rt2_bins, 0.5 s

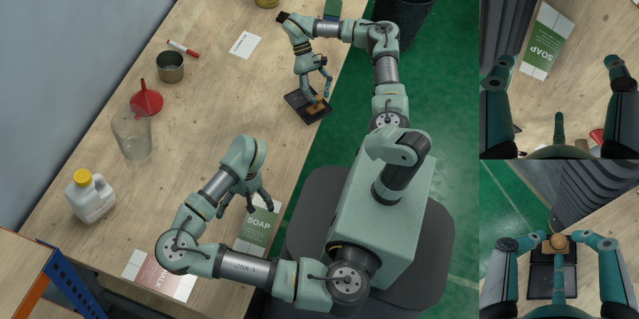R 275 -477 80, -56 48 -68, 79 56 -25, 46, tips 0 -32 147, 27 15 147, -27 15 147. L 350 2 148, 0 0 -100, 48 88 0, 142, tips 0 82 147, 71 -41 147, -71 -41 146. Camera 169 615 1401, 16 -49 -85, -93 -37 4

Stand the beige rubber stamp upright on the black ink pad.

0 142 115 151 125 124 128 139 128 120 128 135 133 128 120 133 128 128 128 128 128 128 128 0 128 128 128 128 128 128 128 128 128
